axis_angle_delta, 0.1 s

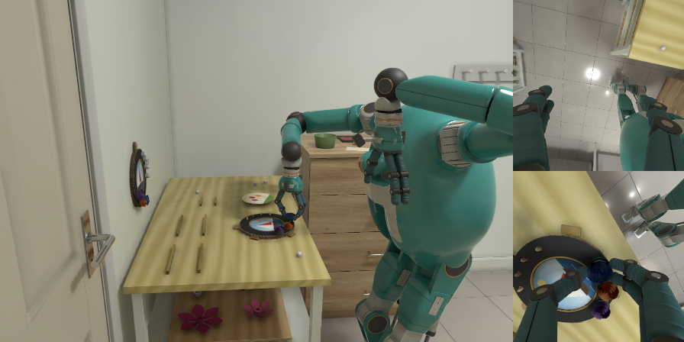R 374 -185 49, 0 0 -100, -77 64 0, 29, tips 0 -23 145, 12 23 146, -12 24 147. L 307 321 314, -1 0 -100, 0 -100 0, 126, tips 0 75 145, 12 -74 147, -12 -74 147. Base. Camera 786 1140 619, -20 -94 -28, -98 21 0

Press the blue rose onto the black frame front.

right position: 0.1 0.0 -0.5; rotation: -0.44 -0.15 -0.89 0.1; gripper: 1.4; thumb: 0.0 1.0 -0.3; index: 0.0 -0.7 -0.2; middle: 0.0 -0.9 -0.2
left position: 0.0 0.0 0.0
base: 0.0 0.0 0.0
